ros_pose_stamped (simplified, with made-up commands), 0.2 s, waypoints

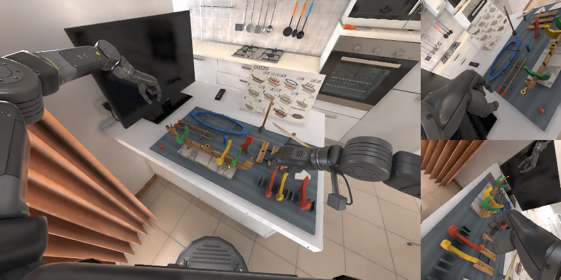R 345 -229 1057, 29 -13 -95, 45 89 2, 16, tips 16 31 125, 24 63 126, 7 62 126, -10 40 66, -22 40 59. L 635 292 1134, 0 -1 -100, -60 80 -1, 13, tips 15 -27 124, 16 -67 126, 6 -43 74, -10 -40 66, -22 -39 60. Base. Head 3 47. Camera 72 3 1481, 68 3 -73, 5 -100 0
right_pose: {position: {x: 0.3449, y: -0.2289, z: 1.0571}, orientation: {x: 0.229, y: 0.960, z: -0.029, w: 0.158}}
right_gripper: {position: 0.0163}
right_thumb: {thumb_x: 0.0156, thumb_y: 0.0311, thumb_z: 0.1249}
right_index: {index_x: 0.0235, index_y: 0.0626, index_z: 0.1260}
right_middle: {middle_x: 0.0065, middle_y: 0.0623, middle_z: 0.1255}
right_ring: {ring_x: -0.0098, ring_y: 0.0399, ring_z: 0.0661}
right_little: {little_x: -0.0217, little_y: 0.0396, little_z: 0.0594}
left_pose: {position: {x: 0.6354, y: 0.2917, z: 1.1340}, orientation: {x: 0.313, y: -0.950, z: 0.004, w: 0.001}}
left_gripper: {position: 0.0126}
left_thumb: {thumb_x: 0.0151, thumb_y: -0.0273, thumb_z: 0.1245}
left_index: {index_x: 0.0156, index_y: -0.0665, index_z: 0.1256}
left_middle: {middle_x: 0.0063, middle_y: -0.0433, middle_z: 0.0740}
left_ring: {ring_x: -0.0099, ring_y: -0.0404, ring_z: 0.0662}
left_little: {little_x: -0.0215, little_y: -0.0392, little_z: 0.0599}
base: {forward: 0.0000, left: 0.0000, turn_left: 0.000}
head: {pan: 0.050, tilt: 0.819}

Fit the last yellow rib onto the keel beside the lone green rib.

right_pose: {position: {x: 0.3340, y: -0.2672, z: 1.0112}, orientation: {x: 0.224, y: 0.962, z: -0.034, w: 0.155}}
right_gripper: {position: 0.0164}
right_thumb: {thumb_x: 0.0156, thumb_y: 0.0312, thumb_z: 0.1249}
right_little: {little_x: -0.0214, little_y: 0.0396, little_z: 0.0588}
left_pose: {position: {x: 0.6350, y: 0.2917, z: 1.1341}, orientation: {x: 0.313, y: -0.950, z: 0.004, w: 0.001}}
left_thumb: {thumb_x: 0.0150, thumb_y: -0.0277, thumb_z: 0.1243}
left_index: {index_x: 0.0155, index_y: -0.0665, index_z: 0.1256}
left_middle: {middle_x: 0.0061, middle_y: -0.0432, middle_z: 0.0733}
left_ring: {ring_x: -0.0100, ring_y: -0.0406, ring_z: 0.0666}
left_little: {little_x: -0.0214, little_y: -0.0393, little_z: 0.0599}
base: {forward: -0.0002, left: 0.0000, turn_left: 0.000}
head: {pan: 0.048, tilt: 0.818}
